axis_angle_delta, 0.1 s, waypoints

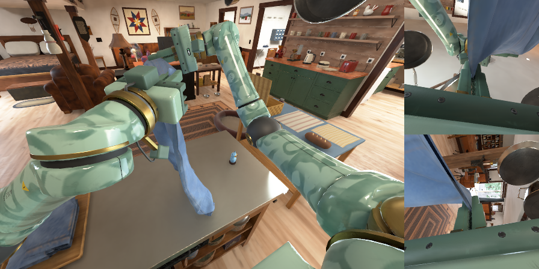R 587 -106 1536, 34 91 -24, 0 26 97, 4. L 399 -112 1535, 73 -67 10, 68 74 0, 4. Base. Head -26 37. Camera 98 -28 1620, 72 -35 -60, -44 -90 1

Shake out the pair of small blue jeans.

right position: -0.3 -10.3 6.6; rotation: 0.63 0.18 -0.76 0.2; gripper: 0.0
left position: -0.4 -10.5 6.6; rotation: 0.98 0.20 0.10 0.5; gripper: 0.0
base: 0.0 -0.1 -0.1
head: 0.1 -0.1
